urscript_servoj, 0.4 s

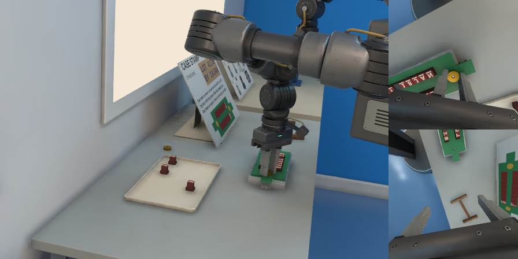R joints 127 30 -112 123 -70 25 70, 440 -200 252, 0 0 -100, 93 37 0, 104. L joints 95 14 -113 133 -71 -11 -169, 350 128 44, 0 0 -100, 25 97 0, 24. Torso joints 766. Camera -222 1287 561, 55 -77 -31, -80 -60 7
servoj([2.2148, 0.5172, -1.9498, 2.1507, -1.2265, 0.4360, 1.2201]) # right
rq_move(13) # right
servoj([1.6527, 0.2488, -1.9694, 2.3175, -1.2352, -0.1924, -2.9433]) # left
rq_move(200) # left
set_torso([0.766])

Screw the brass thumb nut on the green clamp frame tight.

servoj([2.2174, 0.5185, -1.9497, 2.1484, -1.2278, 0.4397, 1.2167]) # right
servoj([1.6690, 0.2445, -1.9861, 2.3172, -1.2128, -0.1872, -2.3658]) # left
rq_move(165) # left
set_torso([0.764])
